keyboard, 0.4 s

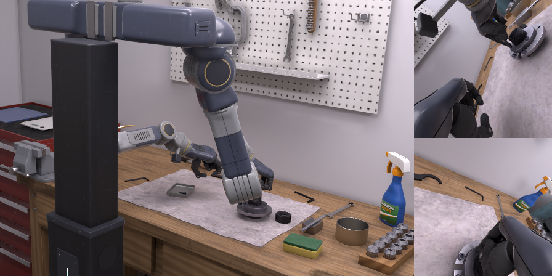R 191 615 1625, 0 100 1, 94 0 34, 0, tips 21 44 80, 17 47 124, 6 44 74, -10 40 66, -22 39 60. L 38 605 1757, 24 91 34, -96 27 -4, 8, tips 17 -30 106, 18 -64 108, 7 -43 74, -10 -40 66, -21 -39 60. Base. Camera 677, 1 26 97, 100 -4 0

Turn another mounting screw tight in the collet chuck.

R> a1 r3 w2 e45
